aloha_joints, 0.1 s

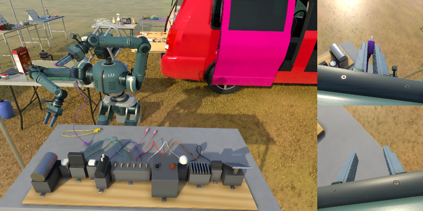R joints 108 48 -113 123 -126 78 99, 499 -218 133, 61 -19 -77, -30 -95 0, 51. L joints 165 18 -127 88 -47 34 26, 496 -15 555, 74 -52 -42, -57 -82 0, 12. Torso joints 311. Base. Camera 1287 701 894, -83 -20 -52, -25 97 2
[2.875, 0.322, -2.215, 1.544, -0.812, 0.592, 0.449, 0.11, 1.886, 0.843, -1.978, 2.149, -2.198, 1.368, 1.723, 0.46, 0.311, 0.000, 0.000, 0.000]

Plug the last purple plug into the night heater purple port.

[2.879, 0.431, -2.150, 1.682, -0.956, 0.743, 0.591, 0.00, 1.863, 0.729, -1.955, 2.138, -2.179, 1.442, 1.841, 0.78, 0.311, 0.000, 0.000, 0.000]
